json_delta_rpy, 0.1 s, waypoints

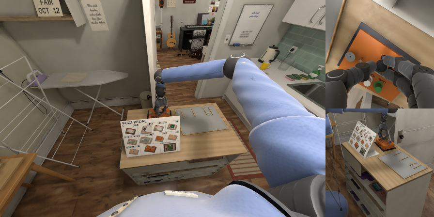R 788 -85 128, 1 -1 -100, -41 91 -1, 12, tips 0 -18 176, 15 15 177, -15 18 178. Base. Camera 138 -15 871, 68 -9 -73, -13 -99 0

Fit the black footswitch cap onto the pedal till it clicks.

{"arm": {"position": {"x": -3.0, "y": 7.3, "z": -21.8}, "rotation": {"roll": 0.2, "pitch": 0.2, "yaw": -0.1}, "grip": 0.00, "thumb": {"thumb_x": 0.0, "thumb_y": 9.0, "thumb_z": -3.3}, "index": {"index_x": 0.0, "index_y": -6.0, "index_z": -2.0}, "middle": {"middle_x": 0.0, "middle_y": -8.6, "middle_z": -2.8}}, "base": {"forward": 0.0, "left": 0.1, "turn_left": 0.0}}
